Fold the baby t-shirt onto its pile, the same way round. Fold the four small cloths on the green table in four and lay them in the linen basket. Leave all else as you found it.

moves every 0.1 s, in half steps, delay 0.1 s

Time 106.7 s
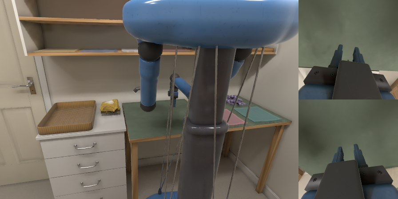C521 R557636569500600500491500600032e594594500 L502636564501600500509500400032e505598487

B501457505
B500453506
B500449506
B501445507
B501441507
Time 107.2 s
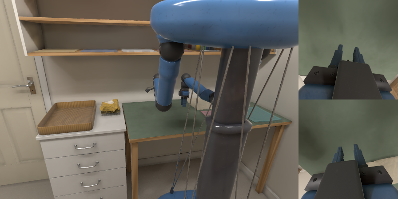C521 R578636572500600500489500599032e613594503 L523636566501600500511500401032e525598488

B501438507
B501436507
B501435508
B500434509
B500434508
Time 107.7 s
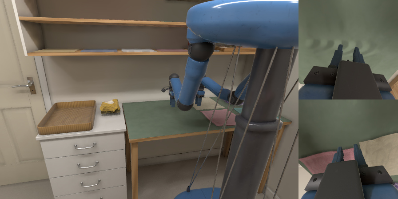C521 R613636577500600500486500599032e653594509 L558636569500600500515500401032e565598492

B501435508
B501436508
B501438508
B501441507
B501444507
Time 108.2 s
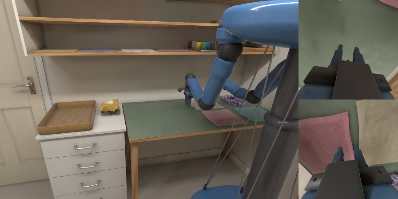C521 R644636582500600500483500599032e686594516 L590635572500600500518500402032e599598496

B500447506
B500452506
B500456505
B501461505
B501467504
